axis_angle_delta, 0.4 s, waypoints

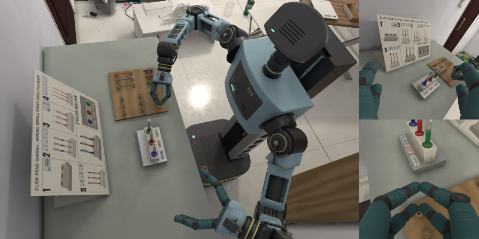R 415 -108 76, 29 71 -65, 93 -38 0, 0, tips 18 -5 131, 19 8 131, -19 7 131, -19 -9 131. L 434 321 307, 61 -73 -30, -66 -68 32, 112, tips 19 66 131, 19 -66 131, -19 -66 131, -19 66 131. Base. Camera 556 362 875, -23 -41 -88, -96 27 12

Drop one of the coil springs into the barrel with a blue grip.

right position: 2.2 6.0 10.3; rotation: 0.49 0.40 0.78 0.1; gripper: 0.1; thumb: 0.0 0.3 -0.1; index: 0.0 -0.4 -0.2; middle: 0.0 -0.6 -0.2; ring: 0.0 0.5 -0.2
left position: 0.0 0.0 0.0
base: 0.0 0.0 0.0
